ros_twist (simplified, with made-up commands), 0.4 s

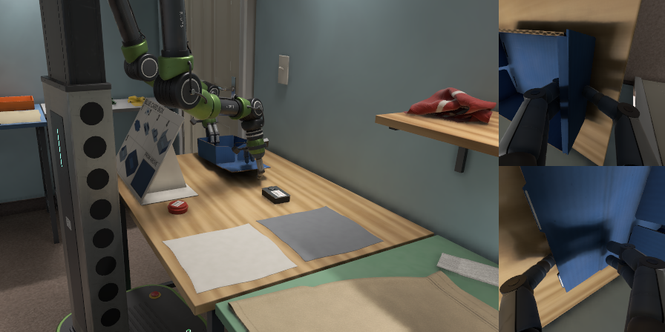R 460 -107 41, 30 40 -86, 20 86 47, 71, tips 0 -45 145, 12 44 146, -12 43 146. L 508 237 38, -11 -48 -87, 23 84 -50, 3, tips 0 8 142, 12 -13 146, -12 -12 146. Base. Camera -481 -1243 537, 60 74 -32, 78 -62 3

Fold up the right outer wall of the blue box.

right_twist: {linear: {x: 0.004, y: 0.026, z: 0.001}, angular: {x: 0.00, y: 0.00, z: 0.00}}
right_gripper: {position: 0.072}
right_thumb: {thumb_x: 0.000, thumb_y: 0.000, thumb_z: 0.000}
right_index: {index_x: 0.000, index_y: 0.000, index_z: 0.000}
right_middle: {middle_x: 0.000, middle_y: 0.000, middle_z: 0.000}
left_twist: {linear: {x: 0.000, y: 0.000, z: 0.000}, angular: {x: 0.00, y: 0.00, z: 0.00}}
left_gripper: {position: 0.000}
left_thumb: {thumb_x: 0.000, thumb_y: 0.000, thumb_z: 0.000}
left_index: {index_x: 0.000, index_y: 0.000, index_z: 0.000}
left_middle: {middle_x: 0.000, middle_y: 0.000, middle_z: 0.000}
cmd_vel: {linear: {x: 0.000, y: 0.000}, angular: {z: 0.000}}
